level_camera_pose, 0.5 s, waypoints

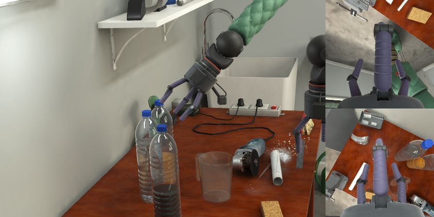R 3 448 1481, -69 71 -15, -52 -35 78, 73. L 357 500 1241, 0 100 0, -61 0 79, 102. Camera 795, -2 29 96, 100 6 0
R501612620431571485448465578073 L589625560500600500439500579102

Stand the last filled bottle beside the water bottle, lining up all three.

R491622618430570487450465579033
